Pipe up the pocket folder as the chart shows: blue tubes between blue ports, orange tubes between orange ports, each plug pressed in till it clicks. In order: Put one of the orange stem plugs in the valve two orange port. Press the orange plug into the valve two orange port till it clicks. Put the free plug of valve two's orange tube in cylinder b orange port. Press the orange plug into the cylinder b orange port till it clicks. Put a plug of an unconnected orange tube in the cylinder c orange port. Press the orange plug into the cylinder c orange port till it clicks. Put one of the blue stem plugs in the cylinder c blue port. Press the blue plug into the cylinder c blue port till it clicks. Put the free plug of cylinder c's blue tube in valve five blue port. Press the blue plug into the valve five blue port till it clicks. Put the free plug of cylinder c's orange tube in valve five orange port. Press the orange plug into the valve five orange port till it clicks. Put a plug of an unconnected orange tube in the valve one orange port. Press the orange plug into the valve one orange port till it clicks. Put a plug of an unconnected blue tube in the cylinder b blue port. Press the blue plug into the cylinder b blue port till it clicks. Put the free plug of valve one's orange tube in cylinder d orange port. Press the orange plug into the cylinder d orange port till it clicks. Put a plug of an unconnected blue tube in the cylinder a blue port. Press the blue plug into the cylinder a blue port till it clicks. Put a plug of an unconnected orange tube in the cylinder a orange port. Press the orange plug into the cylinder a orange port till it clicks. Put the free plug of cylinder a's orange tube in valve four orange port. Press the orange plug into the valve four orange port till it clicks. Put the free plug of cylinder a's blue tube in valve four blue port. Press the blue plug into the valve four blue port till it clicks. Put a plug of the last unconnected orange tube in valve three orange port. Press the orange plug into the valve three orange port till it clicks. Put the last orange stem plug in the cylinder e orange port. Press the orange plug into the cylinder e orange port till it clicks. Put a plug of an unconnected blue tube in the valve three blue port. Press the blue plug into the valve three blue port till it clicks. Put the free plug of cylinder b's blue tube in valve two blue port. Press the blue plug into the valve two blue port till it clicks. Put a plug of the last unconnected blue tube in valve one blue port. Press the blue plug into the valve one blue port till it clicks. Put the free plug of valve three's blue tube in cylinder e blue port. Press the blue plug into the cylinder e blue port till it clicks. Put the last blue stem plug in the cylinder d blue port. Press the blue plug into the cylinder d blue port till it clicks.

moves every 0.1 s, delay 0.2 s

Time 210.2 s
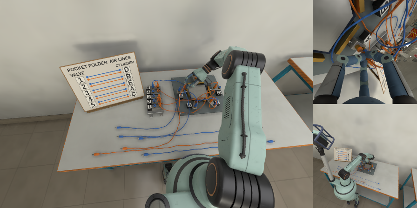C560 R555667381432567470439426472001t500495642i510502645m490502645e576576330 E495560

R500505500
R500505500
hold
hold
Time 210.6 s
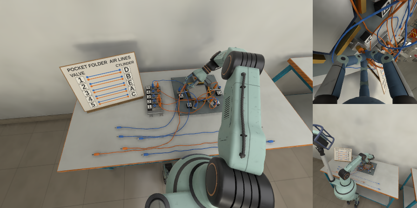C560 R556668381432567470439426472001t500495642i510503645m490502645e576577331 E495560

hold
R500504500
R500506500
hold
Ri482491489
